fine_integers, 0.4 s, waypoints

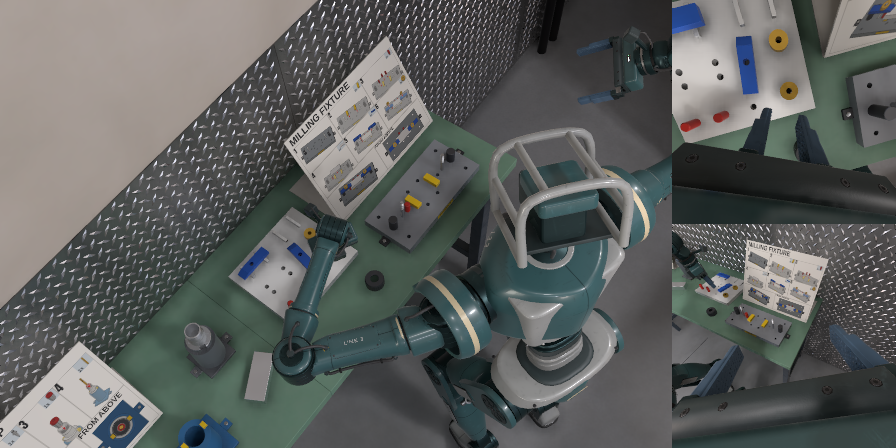R 317 -352 401, 61 60 -52, 77 -60 21, 110. L 419 291 119, 28 -5 -96, -16 -99 0, 32. Base. Camera -376 571 1721, 46 -18 -87, -53 -84 -11
31653,-35207,40133,-22066,-12362,-13788,11000,41909,29078,11889,30734,-2541,4501,3166,0,0,0

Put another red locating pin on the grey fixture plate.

31667,-35197,40099,-22079,-12362,-13783,11000,40747,37941,10172,31041,2261,5876,3166,-18,10,1
